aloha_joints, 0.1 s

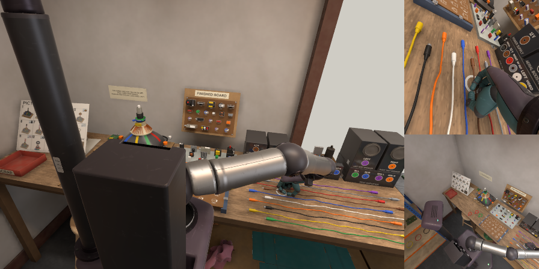R joints 61 86 31 35 1 78 -115, 498 -409 -4, -3 0 -100, 47 88 -2, 0, tips 17 36 106, 19 53 108, 7 44 64, -10 41 57, -21 40 52. Torso joints 682. Base. Camera -335 -149 708, 87 16 -46, 20 -98 3
[1.063, 1.508, 0.537, 0.611, 0.012, 1.360, -2.015, 0.00, 0.017, 0.036, 0.106, 0.019, 0.053, 0.108, 0.007, 0.044, 0.064, -0.010, 0.041, 0.057, -0.021, 0.040, 0.052, 0.682, 0.000, 0.000, 0.000]

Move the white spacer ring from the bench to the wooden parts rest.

[0.950, 1.582, 0.473, 0.380, -0.029, 1.555, -1.884, 0.00, 0.018, 0.041, 0.104, 0.020, 0.050, 0.106, 0.007, 0.045, 0.063, -0.010, 0.042, 0.057, -0.021, 0.041, 0.051, 0.682, 0.000, 0.000, 0.000]
